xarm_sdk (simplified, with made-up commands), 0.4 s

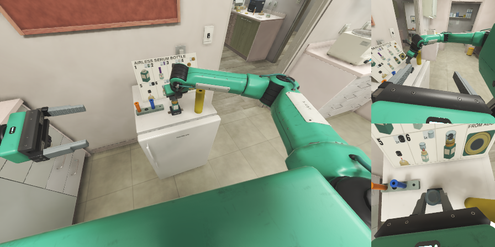R 683 -74 879, 49 9 -87, 18 -98 0, 34. L 384 209 1069, 26 -95 -19, -96 -24 -12, 110. Base. Camera 127 -15 1322, 62 -14 -77, -22 -98 0
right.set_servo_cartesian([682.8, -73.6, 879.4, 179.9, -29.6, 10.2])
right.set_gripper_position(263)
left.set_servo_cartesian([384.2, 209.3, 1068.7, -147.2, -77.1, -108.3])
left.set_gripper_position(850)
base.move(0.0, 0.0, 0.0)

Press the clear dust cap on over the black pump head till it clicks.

right.set_servo_cartesian([683.2, -74.2, 886.1, 179.8, -29.5, 10.2])
right.set_gripper_position(187)
left.set_servo_cartesian([383.7, 209.2, 1069.3, -146.8, -77.0, -108.6])
